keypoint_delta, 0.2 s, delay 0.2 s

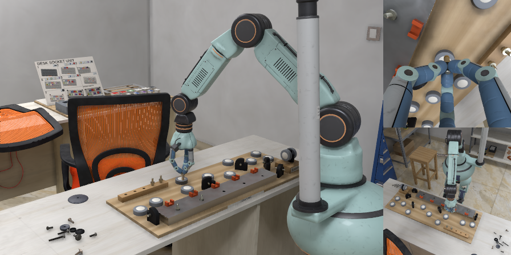R -21 630 1488, -1 100 1, -66 -1 75, 3, tips 0 -9 146, 9 5 146, -8 5 146. Base. Camera 748, 0 30 95, 100 -2 0

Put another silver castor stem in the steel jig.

R596504490498500503504501496t500504498i494496496m506496496 B500500500
